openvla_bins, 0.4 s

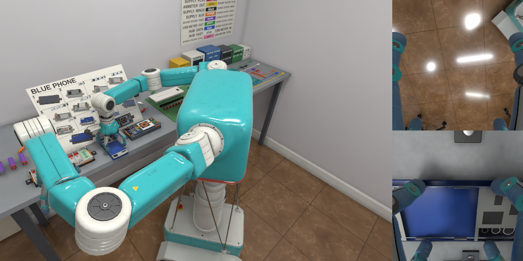R -382 57 1041, -7 78 62, 4 -62 79, 92, tips 0 -52 124, 53 0 123, 0 54 123, -53 0 123. L -393 172 676, -5 79 62, 19 -60 78, 126, tips 0 73 123, 73 0 123, 0 -73 123, -73 0 123. Base. Camera 729, 6 -79 -62

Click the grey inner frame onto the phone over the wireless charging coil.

129 121 122 128 128 128 156 128 128 128 128 128 128 128 128 128 128 128 128 128 128 128 128 128 128 255 128 128 128 128 128 128 128 128 128 128 128 128 128 128 128
